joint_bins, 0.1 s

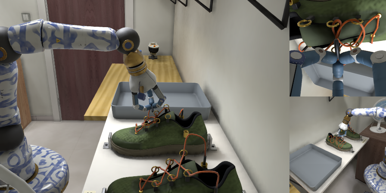R joints 45 18 66 88 -6 64 -139, 544 118 1223, 27 29 -92, -90 41 -14, 4, tips 0 -10 133, 9 6 133, -8 5 132. Torso joints 572. Base. Camera 642 -643 1567, -15 92 -37, 99 17 1

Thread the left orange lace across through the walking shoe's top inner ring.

126 136 129 122 124 131 117 4 128 128 128 128 128 128 128 128 128 128 128 128 128
